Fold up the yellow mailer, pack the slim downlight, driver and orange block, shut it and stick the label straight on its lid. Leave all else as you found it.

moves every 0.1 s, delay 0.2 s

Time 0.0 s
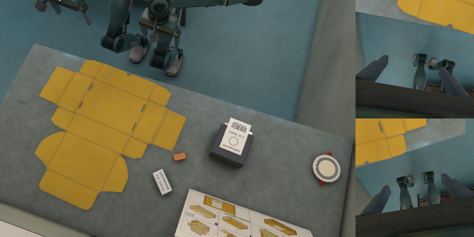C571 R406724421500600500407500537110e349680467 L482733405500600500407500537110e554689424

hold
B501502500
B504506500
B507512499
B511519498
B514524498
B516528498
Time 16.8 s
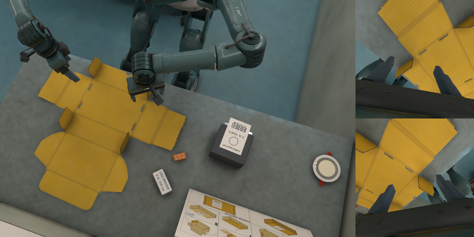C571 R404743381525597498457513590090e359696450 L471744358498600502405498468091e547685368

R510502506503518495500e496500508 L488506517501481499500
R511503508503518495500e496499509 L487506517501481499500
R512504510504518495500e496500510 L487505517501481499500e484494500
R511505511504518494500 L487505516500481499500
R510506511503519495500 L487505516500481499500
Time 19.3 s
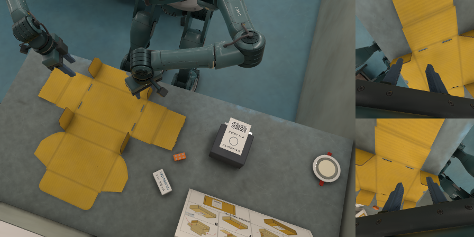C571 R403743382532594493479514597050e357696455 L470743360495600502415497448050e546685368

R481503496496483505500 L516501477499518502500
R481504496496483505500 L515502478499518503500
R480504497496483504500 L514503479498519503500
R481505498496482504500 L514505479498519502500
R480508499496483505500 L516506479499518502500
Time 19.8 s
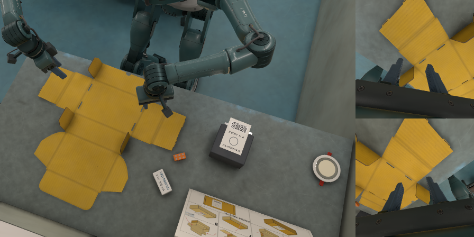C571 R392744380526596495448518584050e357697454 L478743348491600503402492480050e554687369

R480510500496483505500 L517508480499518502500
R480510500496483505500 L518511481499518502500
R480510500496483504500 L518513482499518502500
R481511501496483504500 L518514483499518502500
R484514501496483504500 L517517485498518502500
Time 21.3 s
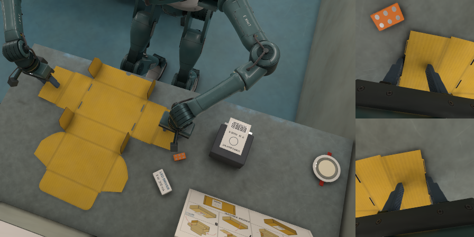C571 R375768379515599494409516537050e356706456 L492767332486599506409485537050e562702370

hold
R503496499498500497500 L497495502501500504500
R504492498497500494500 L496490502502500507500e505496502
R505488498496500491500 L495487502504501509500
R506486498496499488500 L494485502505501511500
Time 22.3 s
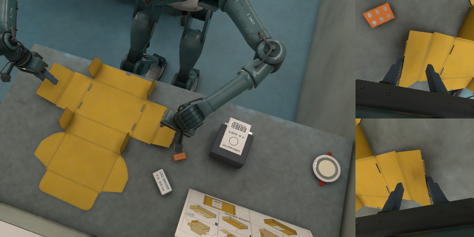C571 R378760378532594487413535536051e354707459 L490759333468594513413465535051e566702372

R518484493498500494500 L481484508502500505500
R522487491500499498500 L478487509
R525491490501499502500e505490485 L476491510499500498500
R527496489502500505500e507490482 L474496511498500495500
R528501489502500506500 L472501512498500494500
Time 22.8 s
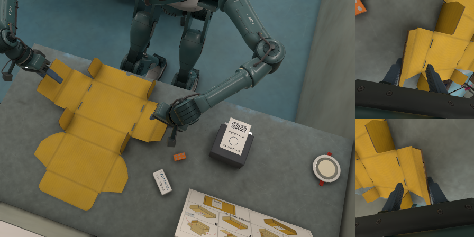C571 R388751374542589483418545534050e355706458 L480750337458589517418455534051e565701371

R528508488502500507500 L471507511497500494500
R524511490503500507500 L475510510497500493500
R506503498504500509500 L494503502496500491500
R486493506505500511500 L514493494495500489500
R474492510505500512500 L526492489495500488500e501484502
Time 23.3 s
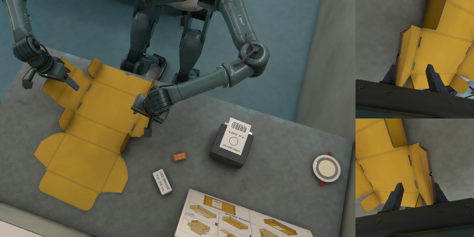C571 R401752369532594487413535536051e360703447 L467751342468594513413465536051e553698367

R473493512505501512500 L528493490496499488500
R486488514505507506500 L519488499498492491500
R502480514505514499500 L508482511500485495500
R509484511504518496500 L500486517501482497500
R510493507504519495500 L495494518501481498500
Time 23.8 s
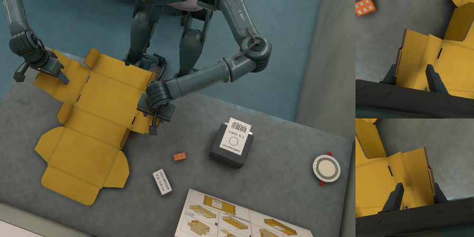C571 R392747374515599495412515544050e360697447 L477746340488599505406487530050e553691368

R510499505504519495500 L492499519501481498500
R511499506504518495540 L492499520501481498540
R513499506504518495500e499498502 L492498520501481498540
R514499506504518495500e499495503 L491499520501481498540
R514499506504518495500e499498502 L490500520502481498500
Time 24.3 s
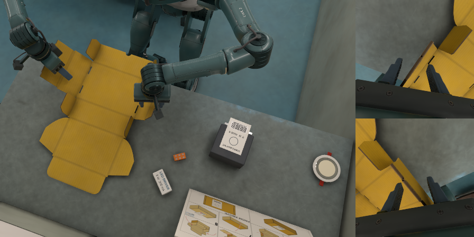C571 R397744378521598496431518570052e359696450 L475744349490600502400490499054e552687368

R513499506504518495500 L490501520502481498500
R512500506504518495500 L489502518501481497500
R511500506504518496500 L489504517501481497500
R511500506504518496500 L489505516501481498500e486492500
R511501506505518495500 L488505516501481498500
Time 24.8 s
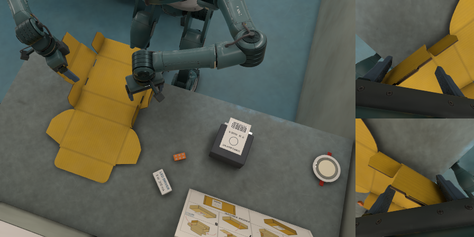C571 R404744382529596494464516592090e358695452 L469744360495600501408496461094e547684368

R512502508504518495500 L487505517501481498500
R512504510504519495500 L486505517502481498500
R512505511504519495500 L486506517502481498500
R510506511504518495500 L486506517501481498500
R509507511504518495500 L487506517501481498500
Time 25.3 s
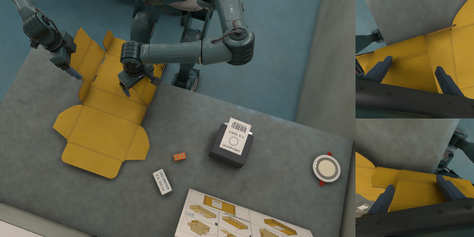C571 R411745386534593491498510599090e356696456 L462747369499600503427501431094e539681368

R509507512504518495500e496499512 L488506517501481498500
R509507512504518495500 L487506517501481498500
R508507511504517495500 L487505516501482498500
R505504506503511497500 L492503510501489499500
R502501502501504499500 L498501503500496500500
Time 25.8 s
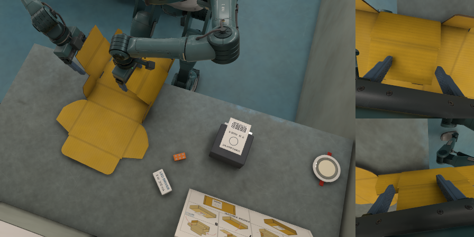C571 R416748392539591485532502595090e354697462 L455750378502600504456505410094e529680368

hold
hold
R489498501501500501500 L507491494
R479495502501500503500 L515482488499500501500
R474493502502500504500 L520478486
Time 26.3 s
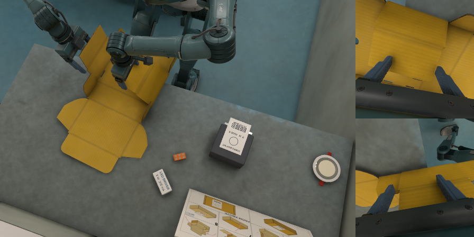C571 R416749394539591484538500593090e353697464 L454750380502600505462505408094e526680368

R474494503502500505500 L521479486499500500500e523489504
R474494503502500506500 L521482485499500500500
R475494504503500506500 L522484485498500500500
R478490504503500507500 L524486484
R481485504503500508500 L525488483499500500500
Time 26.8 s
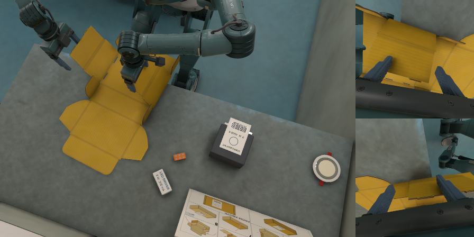C571 R404746395532594487538500593090e352696468 L464740373501600503462503408094e538676369

R488481503503500508500 L526491483499500501500
R496478501504500508500 L526494484
R505480498504500508500 L527495485499500500500
R512483497503500508500e509482481 L527494485e524500507
R518488496503500507500 L528492486
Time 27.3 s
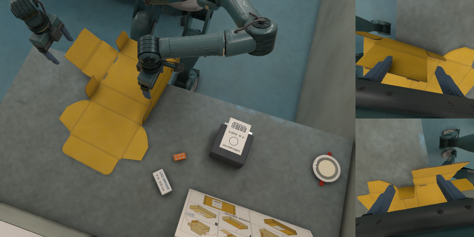C571 R395738396519598492538500593090e353691467 L477734364500600501462501407094e552676372

R522491495502500506500 L526489488
R522493494502500505500 L515483495
R522492494502500505470 L503478503500500500466
R522492494502500505500 L489483511
R521493494502500504500 L481492515
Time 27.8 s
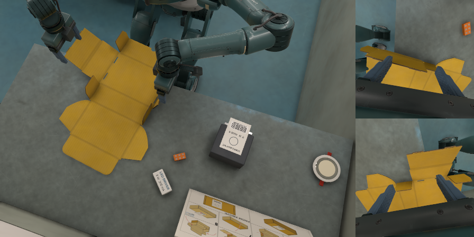C571 R406731394505600498538500592090e358684456 L490727358500600500462500408093e564676376

R513496497 L485498511
R504499499500500501500
hold
hold
hold
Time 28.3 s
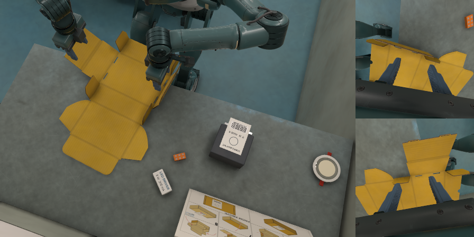C571 R413728392500600500538500592060e364680448 L485724363500600500462500408060e559673375

hold
R497503502497500492530 L481506507500503500496e483495497
R495505504494500485500 L463513513500505500500
R491506505493500482500e479518533 L458521515499505499500
R493505505493500482500 L463528514499503500500
R495506505493500482500 L470536513
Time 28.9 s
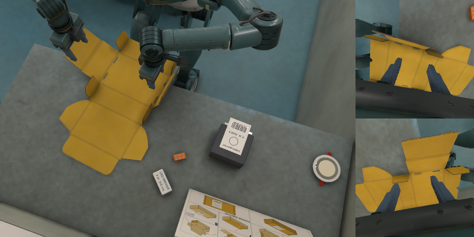C571 R412729393511599496538500593071e360684453 L477727366500600500458500409056e552672373

R494505504493500483500 L475540512
R496503502495500489500 L480544510
L485546507
L492547504e485519494
R500500500 L497547502e489519495
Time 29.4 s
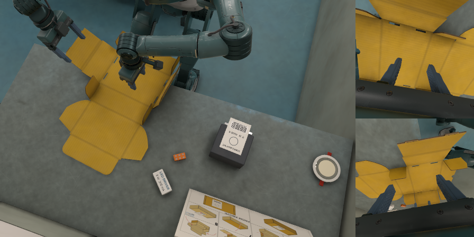C571 R409732395539591484538500593090e352693469 L461746373501600500456500410056e535678368

L499538501500501500500e493517496
L500527500e496514497
L500513500e497506499
L500504499
L497503495
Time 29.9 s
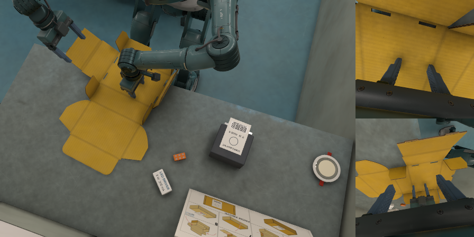C571 R409732395539591484538500593090e352693469 L459767374501600500455500410056e529688366

L493503490500499501500
L488503483
L484503477499498500500
L481503473499498500500
L480503471499498500500
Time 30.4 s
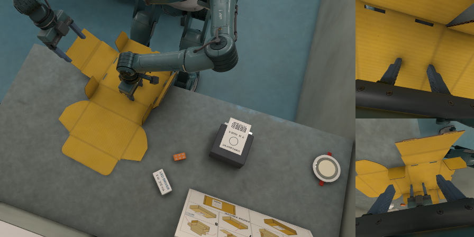C571 R409732395539591484538500593090e352693469 L457768371500600501456501410056e527689366

L479503470499498501500
L479503470499498501500
L480503471499498500500
R500501499 L481503473499498500500
R502505499 L484503478499498501500
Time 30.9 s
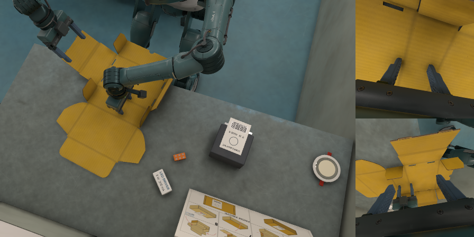C571 R409732395539591484538500593090e352693469 L446768357500600501459501409057e518693366

R505509499 L488503482
R507511498 L492503488499499500500
R507511498 L495502492499499500500
R506511498 L497498496
R506511499 L500493501499500501539
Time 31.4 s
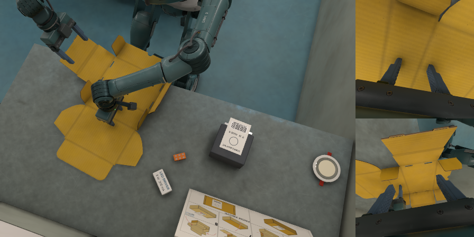C571 R411735395539591484538500593090e352694468 L439768347501600501461501408056e509697368

R507511499 L505479512
R507510499 L511468524
R506510499 L515471534501500500500e522472499
R505511499 L518480540502499499500e521476500
R504512499 L519486543503499498500e520483500
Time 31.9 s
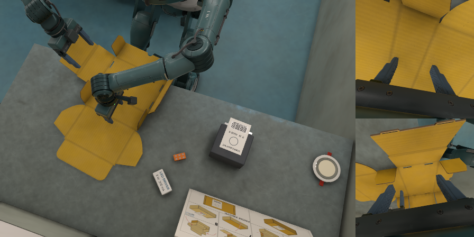C571 R414740394539591484538500593090e353696466 L440762349500600500462500408070e513691368

R503512499 L519488544503500499500
R502513499 L520489545503500499500
R501512500 L519490542503500499500
R500507500 L512494526
L504498510
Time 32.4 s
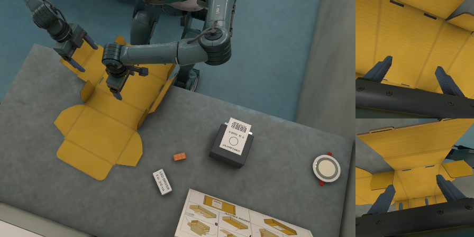C571 R416747393539591484538500593090e353698464 L451752373501600503462503407094e524681368

R500501500
hold
hold
hold
R513499515502502504512e501490499 L507499496
R526498531504503508500 L515498493
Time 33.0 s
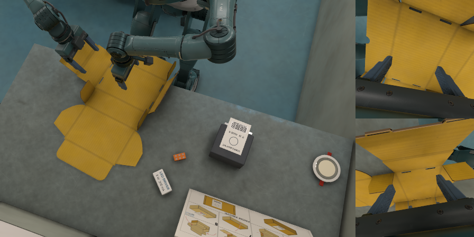C571 R416749393539591484538500593090e353699464 L454751380502600505462505408094e526680368

R532497537504503509500 L520497492
R531499537504504509500 L518497493
R531501536505504509500 L511498496
R529506534505504509500
R518522522
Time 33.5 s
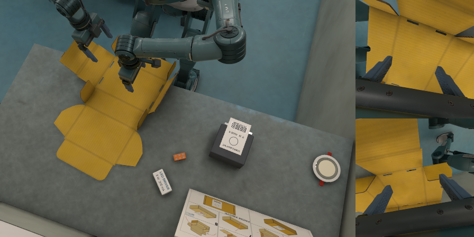C571 R429748408527595487543500590102e355693461 L461750377502600505462505408094e534680368

R508537510e504512488
R502537503501500500500
R501527500
R500514500
R500505500
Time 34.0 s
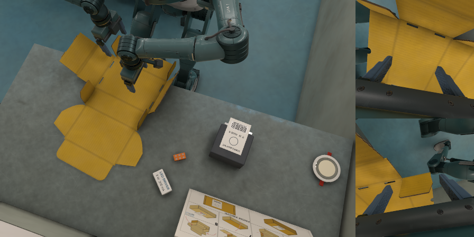C571 R437761418518598491546500589102e359694451 L462749377502600505462505408094e535680368

hold
R500500500500500500495
hold
R500499500500500500495
hold
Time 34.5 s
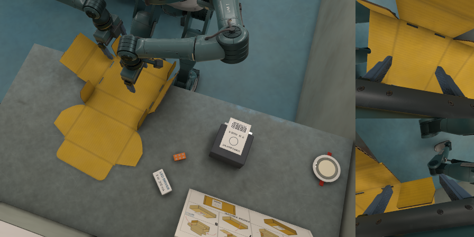C571 R437764418518598491546500589098e359696450 L462749377502600505462505408094e535680368

R500500499500500500495
hold
R500500500500500500495
hold
R500500500500500500495
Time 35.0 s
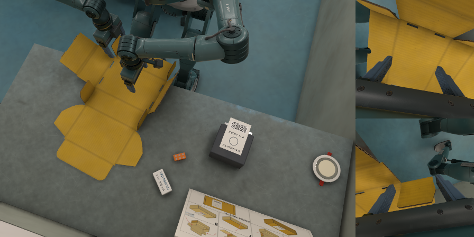C571 R437764418518598491546500589088e359696450 L462749377502600505462505408094e535680368

hold
R500500500500500500495
hold
R500500500500500500495
hold
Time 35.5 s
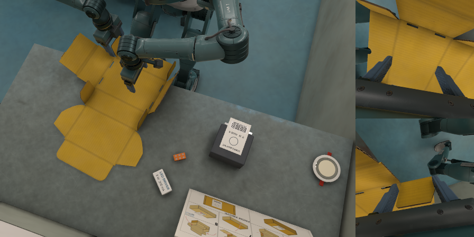C571 R437764418518598491546500589074e359696450 L462749377502600505462505408094e535680368

R499500500500500500495
hold
R499500499
R496500495
R492500490500499500500
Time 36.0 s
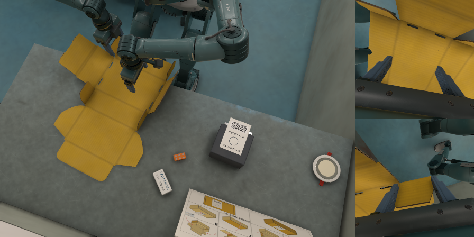C571 R437764418519598491545500589069e359696450 L462749377502600505462505408094e535680368

R487500484
R482500479499499500500
R479500475499498500500
R477500473500498500500
R477499472500498500500
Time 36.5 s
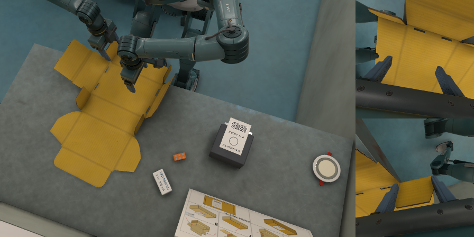C571 R432764412519598491544500590069e358697453 L462749377502600505462505408094e535680368

R478500474499498500500e500497501
R481500477499498501500e501498498
R484499481e502500496
R489500486500499500500
R493500491500499500521 L500501500
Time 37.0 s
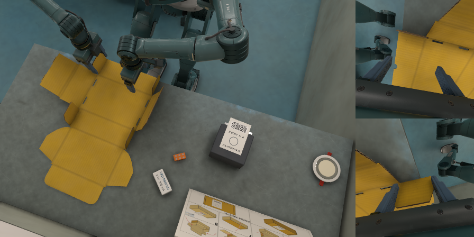C571 R420764398519598492539500592069e357697453 L462749377502600505462505408094e535680368

R497500496
hold
R500500500
hold
hold
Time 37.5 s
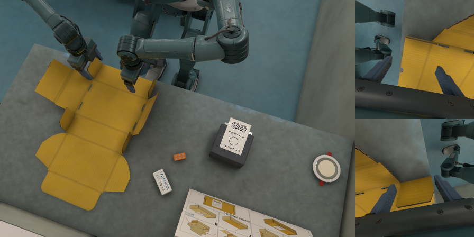C571 R417764393519598493538499593082e357698453 L462749377502600505462505408094e535680368

R500500500499500499500 L499500501
R499500500497500494500 L492503503
R499501500495501489500 L485507506
R498501500494501486500 L481509508
R499500499495500487500 L482508507
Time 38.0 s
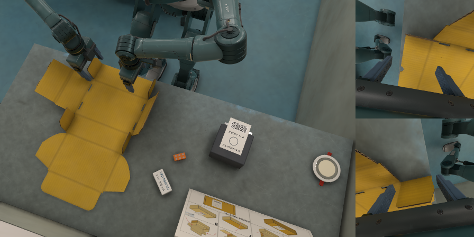C571 R417764393523597491538500593090e357699454 L461750377502600505462505408094e533680368

R500500499497499492500 L489505504
hold
R500500500
hold
hold
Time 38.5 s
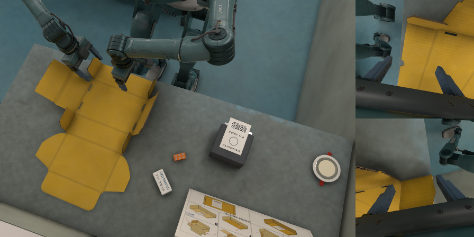C571 R416765393539591484538500593090e353703463 L454753380502600505462505408094e526681367

hold
R501500500 L499513502500499500500
R502500499 L498526503500498500500
L498532502e492513498
R501500499500499500500 L499530501e491512499
R502500499 L500525500
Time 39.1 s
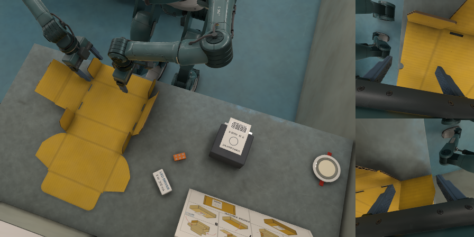C571 R417765393539591484538500593090e353703462 L453760381502600505464505407094e524684367

R502499498500499500500 L500519500
R500497495501499502500 L500511500
R497494492502500505500
R495488489503500508500
R495483488504500510500e510480479
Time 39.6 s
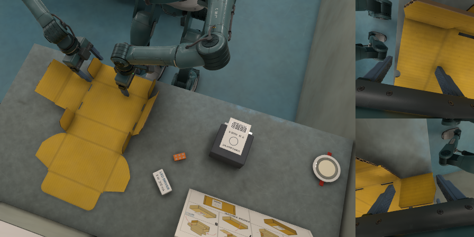C571 R417764392537592486536500593090e354703460 L453768381501600502464502407093e522688366

R494482485505500512500e513478475
R493484482505500513500
R492486480504501513500
R491487479504500513500
R490489475504500513500
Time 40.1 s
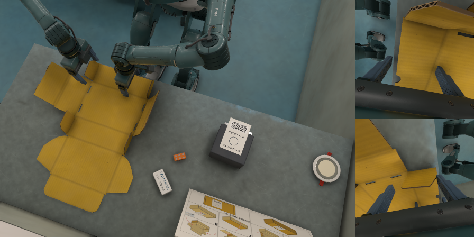C571 R415755385518598495536499593092e360694449 L453768380500600501465501407094e522688366

R489491472503500512500
R487495468
R487499467 L502508503
R490503478 L503503503503501498500
R495505490 L503498503501501499485
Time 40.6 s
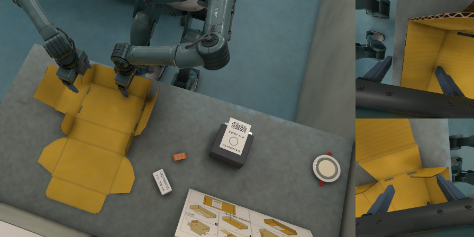C571 R411748375501600502536498593091e370688436 L453768380500600501464501407095e522688366

R498505497498500501500 L501497501500500500500
L498498496500500500476
L498500494500500500500
L498501494500500500480
L497501493
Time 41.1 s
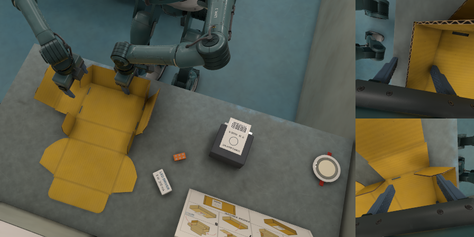C571 R408748369501600502536498593091e372688434 L453767379500600499464499407068e522687367

L497501494501500499480
L497501493
L497501492500501500490
L497502492500501500490
R500503500 L497502491501500500490
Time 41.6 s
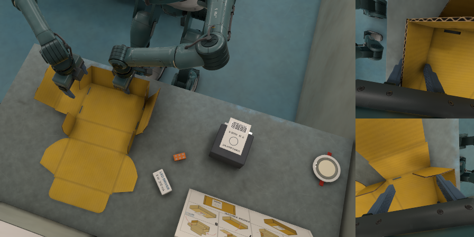C571 R408748369500600501536499593090e372688434 L451767376500600499464499407039e522687367

L497502492501500499490
R499499496499500500497 L498501493501500500490
R493495482 L498501495501500500490
R487492466 L498501495501501500490
R484495459 L499501498501501499492
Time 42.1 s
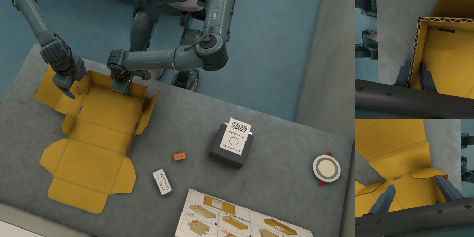C571 R408749368500600500536500593088e372689434 L450767373500600499464499407021e521688366

R484499458 L500501499500500500494
R485501461 L500504501
R487502465 L501507501
R490502472 L501508501
R495501485 L501506502
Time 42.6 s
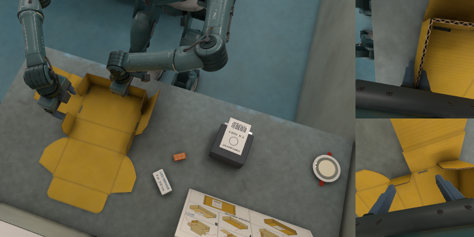C571 R400747348501600500536499593087e386692422 L449768371499600499464498407005e521689366

L501506502
hold
hold
R500509493500497500500 L501507502502499499500
R500517487500495500500 L501508502502497499500
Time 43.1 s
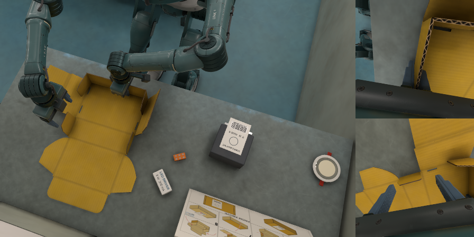C571 R398747341500600500536500593087e395694416 L449768371499600498464498407005e521689366

R501524486500494500500 L501509502502496499500
R500532492 L501511502502495499500
R500537498 L501512501502495499495
R499524503
R501504507
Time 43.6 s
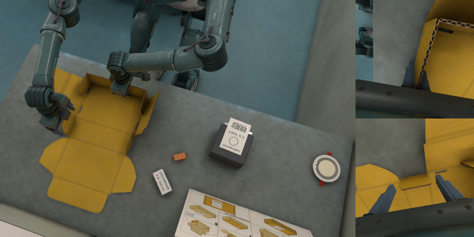C571 R398759337500600500529500596087e407701411 L449768371499600498470498405004e521689366

R502490510
R504485512
R505485515
R506486517
R506489519
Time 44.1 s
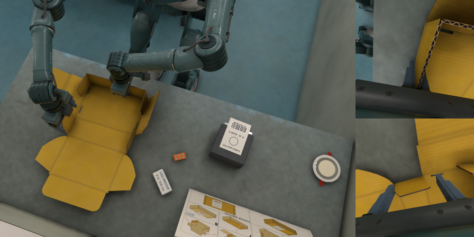C571 R399758341500600498530502595089e394700416 L449768371499600498471498404003e521689366

R507492520
R507495522e484489512
R507497523
R507500524
R507503524
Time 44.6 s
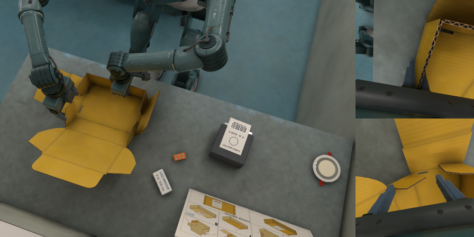C571 R402750350499600497530503595089e384693423 L449768371499600498471498404003e521689366

R507506523
R506508521
R503509515
R500509508503500500477
R499508503
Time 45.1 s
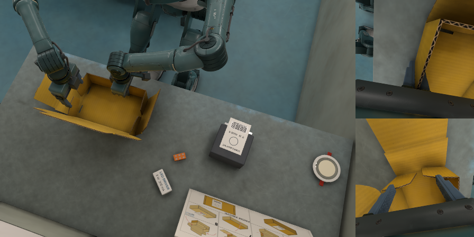C571 R405750361500600497530503595088e375690430 L449768371499600498471498404003e521689366

R500507501503500499469
hold
R499505499
hold
hold
